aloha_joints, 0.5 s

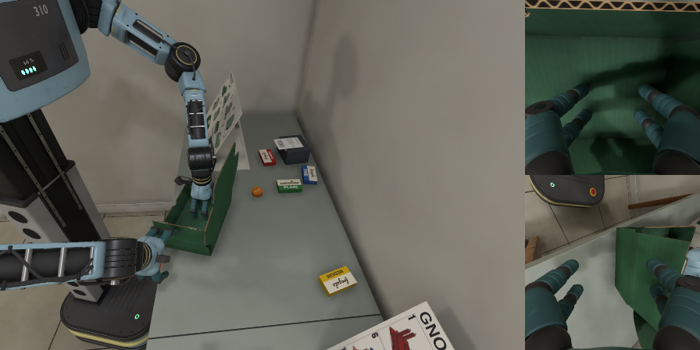R joints 63 55 -109 94 113 -32 -77, 391 -164 899, -2 57 -82, -2 82 57, 81, tips 18 -49 131, 19 49 131, -19 58 129, -19 -48 131. L joints 61 16 -113 70 70 -53 -23, 415 77 817, 0 0 -100, 0 100 0, 59, tips 19 39 131, 19 -36 131, -19 -35 131, -19 37 130. Torso joints 881. Base. Camera 662 -506 1524, -7 75 -66, 98 17 8
[1.062, 0.280, -1.980, 1.227, 1.217, -0.924, -0.400, 0.53, 0.019, 0.039, 0.131, 0.019, -0.036, 0.131, -0.019, -0.035, 0.131, -0.019, 0.037, 0.130, 1.099, 0.961, -1.906, 1.633, 1.964, -0.567, -1.338, 0.73, 0.018, -0.049, 0.131, 0.019, 0.049, 0.131, -0.019, 0.058, 0.129, -0.019, -0.048, 0.131, 0.881, 0.000, 0.000, 0.000]

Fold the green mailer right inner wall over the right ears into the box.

[1.044, 0.264, -1.982, 1.185, 1.229, -0.917, -0.424, 0.57, 0.019, 0.040, 0.131, 0.019, -0.040, 0.131, -0.019, -0.040, 0.131, -0.019, 0.039, 0.132, 1.072, 0.837, -1.908, 1.606, 1.974, -0.471, -1.262, 0.67, 0.018, -0.045, 0.131, 0.019, 0.047, 0.131, -0.019, 0.046, 0.131, -0.019, -0.046, 0.130, 0.880, 0.000, 0.000, 0.000]
